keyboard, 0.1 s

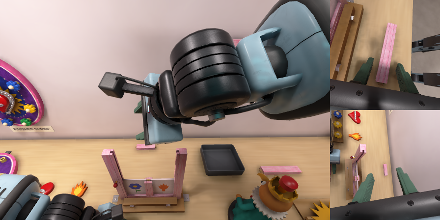R -55 223 241, -47 75 47, -12 -58 80, 50. L -96 534 96, 58 81 -4, -5 -1 -100, 50. Base. Camera 1353, 0 61 79, 100 0 0

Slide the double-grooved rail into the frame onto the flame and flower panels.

L> f6 s1
